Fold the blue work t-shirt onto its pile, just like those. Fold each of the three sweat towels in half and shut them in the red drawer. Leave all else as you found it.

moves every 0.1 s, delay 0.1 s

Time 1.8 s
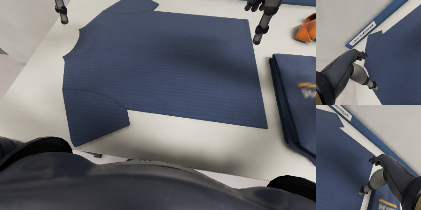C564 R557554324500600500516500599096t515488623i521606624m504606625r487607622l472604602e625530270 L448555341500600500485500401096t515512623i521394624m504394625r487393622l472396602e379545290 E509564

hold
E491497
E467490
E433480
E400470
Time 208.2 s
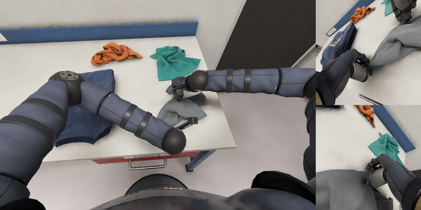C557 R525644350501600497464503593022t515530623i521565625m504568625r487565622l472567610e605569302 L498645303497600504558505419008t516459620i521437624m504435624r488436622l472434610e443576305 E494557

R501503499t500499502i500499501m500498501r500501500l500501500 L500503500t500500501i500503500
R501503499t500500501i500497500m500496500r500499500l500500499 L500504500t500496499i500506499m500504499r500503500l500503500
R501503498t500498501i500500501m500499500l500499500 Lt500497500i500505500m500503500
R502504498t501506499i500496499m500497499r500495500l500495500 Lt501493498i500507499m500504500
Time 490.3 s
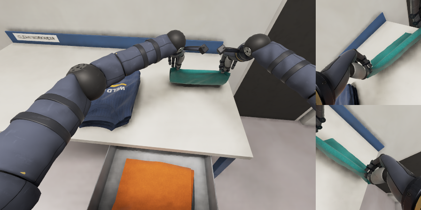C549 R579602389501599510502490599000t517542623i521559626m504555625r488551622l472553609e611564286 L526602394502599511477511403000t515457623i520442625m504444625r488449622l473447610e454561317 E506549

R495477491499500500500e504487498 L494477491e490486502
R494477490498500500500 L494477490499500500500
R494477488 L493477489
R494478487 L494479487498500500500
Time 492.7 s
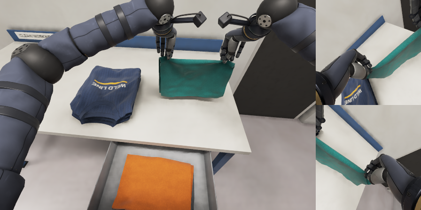C549 R565576366500600504502496600000t517542623i521559626m504555625r488551622l472553609e616553279 L512576372501600504477504403000t515457623i520442625m504444625r488449622l473447610e433549313 E506549

B443500500
B438500500
B436500500
B435500500
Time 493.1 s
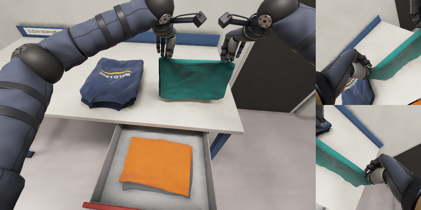C549 R565576367500600504502496600000t517542623i521559626m504555625r488551622l472553609e616553282 L512576373501600504477504403000t515457623i520442625m504444625r488449622l473447610e433549316 E506549

B437500499
B441500499
B448500500
B456500500
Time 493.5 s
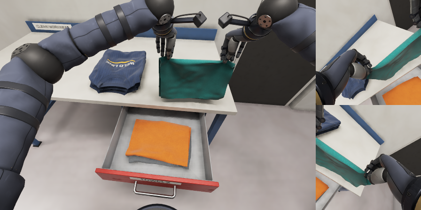C549 R565576367500600504502496600000t517542623i521559626m504555625r488551622l472553609e616553280 L512575373501600505477505403000t515457623i520442625m504444625r488449622l473447610e433549315 E506549

B465500500
B476500500
B488500500
hold
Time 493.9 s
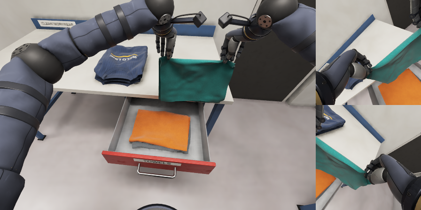C549 R566575367500600505502495600000t517542623i521559626m504555625r488551622l472553609e616553283 L512575373501600505477505403000t515457623i520442625m504444625r488449622l473447610e433549318 E506549

hold
hold
hold
hold
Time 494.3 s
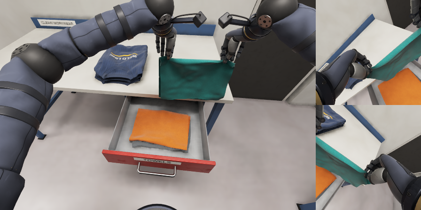C549 R565576367500600504502496600000t517542623i521559626m504555625r488551622l472553609e616553282 L512576373501600504477504403000t515457623i520442625m504444625r488449622l473447610e433549316 E506549

hold
hold
hold
hold
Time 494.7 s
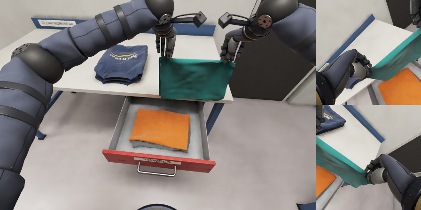C549 R565576367500600504502496600000t517542623i521559626m504555625r488551622l472553609e616553282 L512576373501600504477504403000t515457623i520442625m504444625r488449622l473447610e433549317 E506549

hold
R496500500 L496500500
R490500501 L490500501
R483501501 L483501501
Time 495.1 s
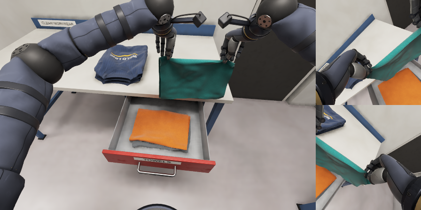C549 R564576367500600504502496600000t517542623i521559626m504555625r488551622l472553609e615553283 L511576373501600504477504403000t515457623i520442625m504444625r488449622l473447610e431550317 E506549

R478502501 L478503501
R476504502 L476504501499500500500
R475506502499499500500 L476505501
R477507502 L477508502
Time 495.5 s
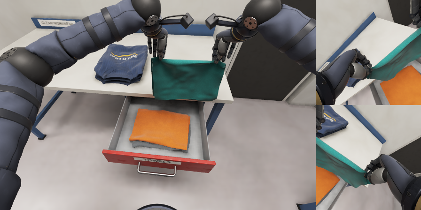C549 R555577368500600504502496600000t517542623i521559626m504555625r488551622l472553609e610554288 L502577373501600504477504403000t515457623i520442625m504444625r488449622l473447610e424552315 E506549

R479508502 L478509502499500501500
R481510502 L480509502
R482511501 L483510502
R484513502 L484514502
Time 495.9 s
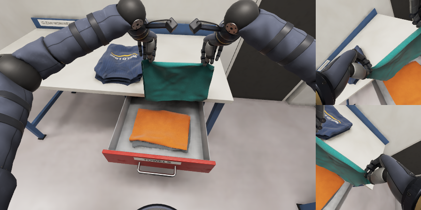C549 R547581368500600503501497600000t517542623i521559626m504555625r488551622l472553609e606555291 L494581374500600503477503403000t515457623i520442625m504444625r488449622l473447610e418554313 E506549

R484516502e491504506 L484516502e486506494
R486520502e492505505 L485519502e485507493
R487521502 L487522502e488510494
R489522502 L489523502e491512495
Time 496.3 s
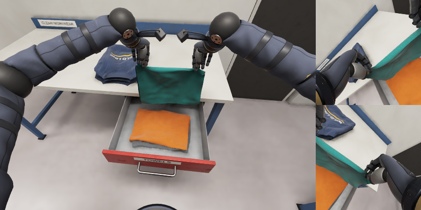C549 R539589369500600503501497600000t517542623i521559626m504555625r488551622l472553609e601558294 L486589375500600503477503403000t515457623i520442625m504444625r488449622l473447610e411559310 E506549

R491521502 L491521502e492511495
R494517501 L494516501e494508496
R496511500 L496511500e497505498
R498506500 L498505500e498501499
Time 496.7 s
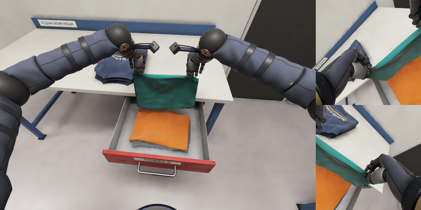C549 R536597370500600503501497600000t517542623i521559626m504555625r488551622l472553609e599562295 L482598376500600503477503403000t515457623i520442625m504444625r488449622l473447610e408562308 E506549

hold
hold
L500500500
hold
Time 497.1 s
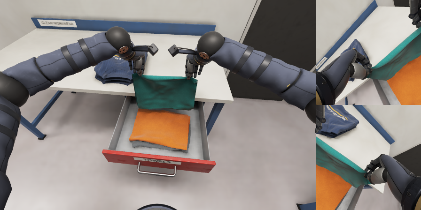C549 R535598370500600503501497600000t517542623i521559626m504555625r488551622l472553609e599562295 L482598376500600503477503403000t515457623i520442625m504444625r488449622l473447610e408562308 E506549

hold
R501499499
hold
hold
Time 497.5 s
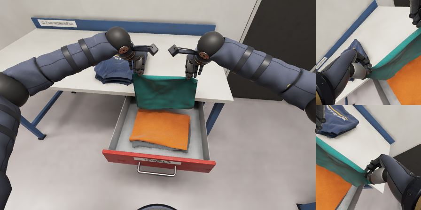C549 R535598370500600503501497600000t517542623i521559626m504555625r488551622l472553609e599562295 L482598376500600503477503403000t515457623i520442625m504444625r488449622l473447610e408562308 E506549

hold
hold
hold
hold
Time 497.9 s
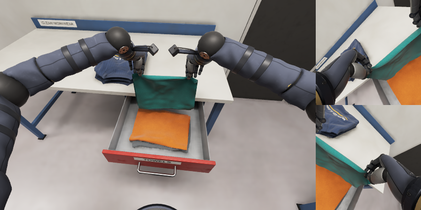C549 R535598370500600503501497600000t517542623i521559626m504555625r488551622l472553609e599562295 L482598376500600503477503403000t515457623i520442625m504444625r488449622l473447610e408562308 E506549

hold
hold
hold
hold
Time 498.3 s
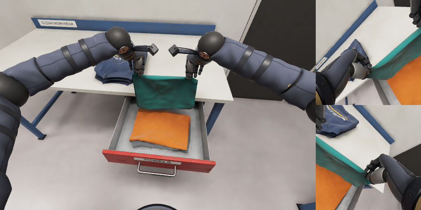C549 R535598370500600503501497600000t517542623i521559626m504555625r488551622l472553609e599562295 L482598376500600503477503403000t515457623i520442625m504444625r488449622l473447610e408562308 E506549

hold
hold
hold
hold
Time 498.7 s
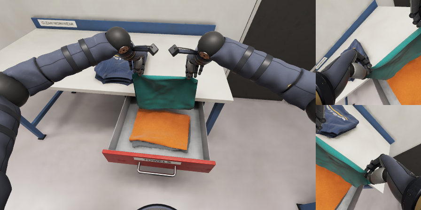C549 R535598370500600503501497600000t517542623i521559626m504555625r488551622l472553609e599562295 L482598376500600503477503403000t515457623i520442625m504444625r488449622l473447610e408562308 E506549

hold
hold
R500503502 L500502501
R500506503 L500506503
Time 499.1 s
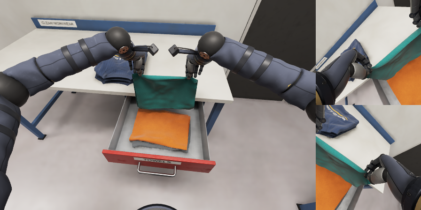C549 R535598370500600503501497600000t517542623i521559626m504555625r488551622l472553609e599562295 L482598376500600503477503403000t515457623i520442625m504444625r488449622l473447610e408562308 E506549

R501511504 L501511504
R501515505 L501515505
R500518505 L501518504
R500519503 L500519503
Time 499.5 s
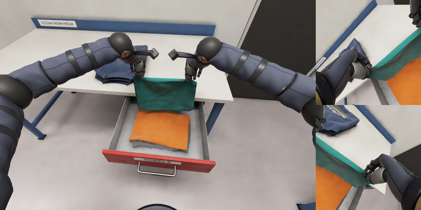C549 R536605373500600503501497600000t517542623i521559626m504555625r488551622l472553609e598565295 L482605378500600503477503403000t515457623i520442625m504444625r488449622l473447610e409565308 E506549

R500518501500500500500 L500519501
R500518500 L499518500
R500518498 L499518498501500499500
R500519495501500500500 L499519495502500499500
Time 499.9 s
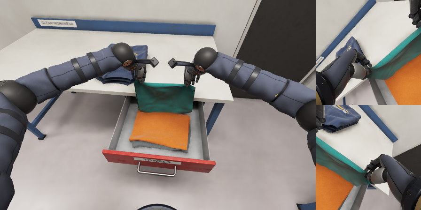C549 R536612373500600503501497600000t517542623i521559626m504555625r488551622l472553609e597569295 L482612379500600503477503403000t515457623i520442625m504444625r488449622l473447610e410568308 E506549

R499518492 L499518492
R499517490502500500500e506506495 L499516490501500500500
R499516489 L499515488502500500500
R499514487501500500500 L499515487e492505494
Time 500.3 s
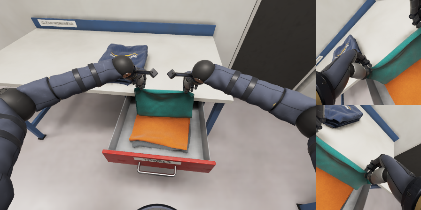C549 R535620369500600505501495600000t517542623i521559626m504555625r488551622l472553609e599572293 L482620375501600505477505403000t515457623i520442625m504444625r488449622l473447610e407572306 E506549

R499513486501500500500 L499514486501500500500
R499513485502500500500 L499513485501500500500
R499512484 L498512484501500500500
R498512483501500499500 L498512484501500500500
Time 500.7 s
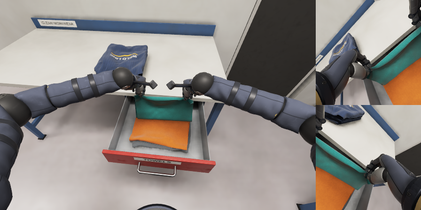C549 R535627362500600507501493600000t517542623i521559626m504555625r488551622l472553609e602577289 L481627368501600508477508403000t515457623i520442625m504444625r488449622l473447610e403576302 E506549

R498512484501500499500 L498512484502500500500
R498513484501500500500 L498513483
R499513484501500500500 L498513484501500500500
R499513484501500500500 L499513485501500500500
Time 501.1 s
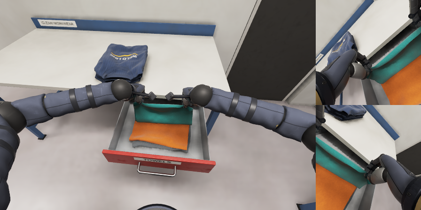C549 R534631356501600509501491600000t517542623i521559626m504555625r488551622l472553609e604580287 L481631362501600510477510403000t515457623i520442625m504444625r488449622l473447610e401579300 E506549

R498513485501500500500 L499512485
R498513485 L498513485
R499513486 L498513486501500500500
R499513486501500500500e503505495 L498513486e495505494
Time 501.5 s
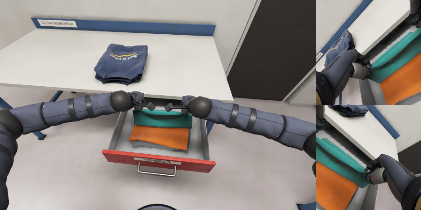C549 R533638349501599510501490599000t517542623i521559626m504555625r488551622l472553609e606585284 L480638355501599511477511403000t515457623i520442625m504444625r488449622l473447610e398583296 E506549

R498513485 L498514485e495504494
R498514485 L499513485e496506494
R499514486 L499514486501500500500e497507494
R499513486501500500500 L498514486
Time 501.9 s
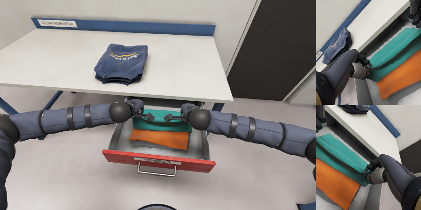C549 R533643344501599511501489599000t517542623i521559626m504555625r488551622l472553609e606587282 L479643349501599512477512403000t515457623i520442625m504444625r488449622l473447610e397585294 E506549

R498513485 L498513486
R498514485 L499514485
R499514486 L499514485
R499514487 L498514486
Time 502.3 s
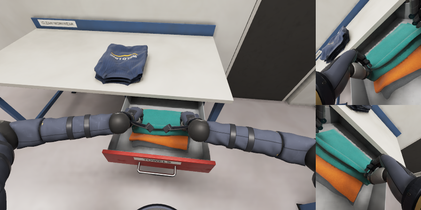C549 R532649337501599512501488599000t517542623i521559626m504555625r488551622l472553609e607591279 L479649343501599513477512403000t515457623i520442625m504444625r488449622l473447610e396588291 E506549

R499514486 L498514487
R499514486499500500500 L498514487499500500500
R499514486 L499514486
R499514487499500500500 L499513487499500500500
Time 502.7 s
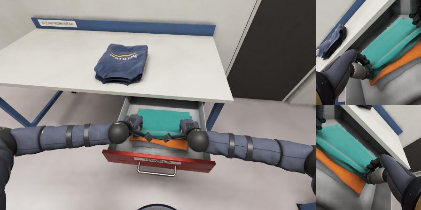C549 R531656331501599511501489599000t517542623i521559626m504555625r488551622l472553609e607596276 L478656336501599512477512403000t515457623i520442625m504444625r488449622l473447610e395592287 E506549

R499513488e499504497 L499513487
R499512489499500500500 L498512489499500500500
R499509492 L499510491
R499507494 L499506495
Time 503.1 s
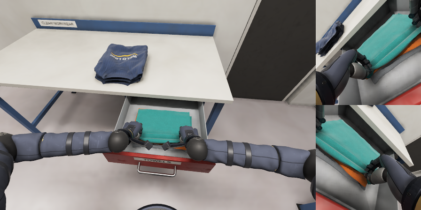C549 R531661326501599510501490600000t517542623i521559626m504555625r488551622l472553609e607598274 L477661331501599510477510403000t515457623i520442625m504444625r488449622l473447610e394595285 E506549

L500503497
hold
R500500500
hold
R500500499499500500500 L500501500
R500504498498500500500 L500504499498500500500
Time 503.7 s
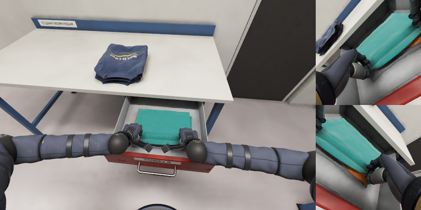C549 R531662325501599510501490599000t517542623i521559626m504555625r488551622l472553609e606598274 L477662331501599510477510403000t515457623i520442625m504444625r488449622l473447610e394595285 E506549

R500507497497500500500t501521491 L499507497496500501500
R500506497496500500500t500515494i499487496m500495498r500501500l500502500 L499506498496500501500t502486494i500512496m500504498r500499500l500499500
R500503498497500500500t499502499i500495498m500501499r500506500l500506500 L499504499497499500500t501499499i501504499m500499500r500494500l500495500e501497504
Rt498493501i500500499m500504500r500508500l501506500 Lt500507502i501499500m500497501r500492500l499492500
